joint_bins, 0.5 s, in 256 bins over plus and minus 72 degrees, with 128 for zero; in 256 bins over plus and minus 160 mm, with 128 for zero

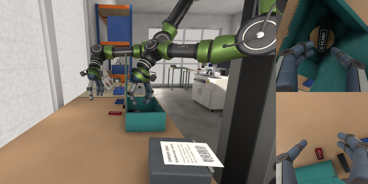R joints 15 24 63 40 -82 94, 617 -295 91, 0 -1 -100, -39 -92 1, 73, tips 0 -46 146, 12 45 147, -12 45 146. L joints -54 10 84 -39 -83 -104, 410 -116 97, 0 -1 -100, 93 36 0, 39, tips 0 30 145, 12 -27 146, -12 -27 146. Torso joints 808. Base. Camera 555 440 271, -23 -95 -22, -97 23 1

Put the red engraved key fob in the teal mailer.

128 128 128 128 128 128 148 128 128 128 128 128 128 128 128 128 128 128 133 128 124 125 81 128 128 128 128 128 128 128 128 128 128 128 128 128
